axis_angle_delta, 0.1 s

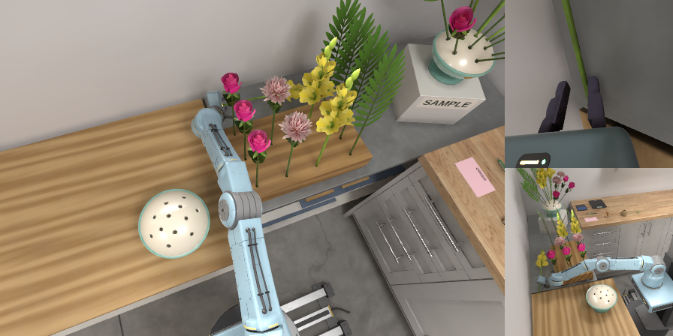R 893 -176 821, 60 -51 -62, -71 2 -71, 27. Base. Camera 268 27 1793, 34 -20 -92, -36 -93 7

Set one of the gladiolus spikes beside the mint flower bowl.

position: 0.5 -0.4 -0.5
